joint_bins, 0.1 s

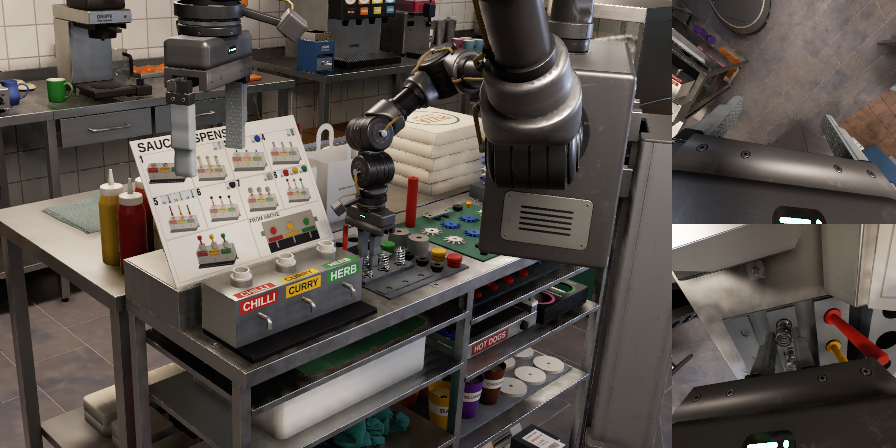R joints 83 52 -117 107 -60 -14 -98, 430 -376 53, 0 0 -100, 87 -49 0, 22. L joints -6 142 9 103 -74 50 117, 387 501 523, 0 0 -100, 0 100 0, 110. Torso joints 924. Base. Camera 23 1252 746, 27 -90 -34, -95 -30 3

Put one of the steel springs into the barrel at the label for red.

137 131 131 136 119 133 134 45 128 128 128 128 128 128 128 255 128 128 128 128
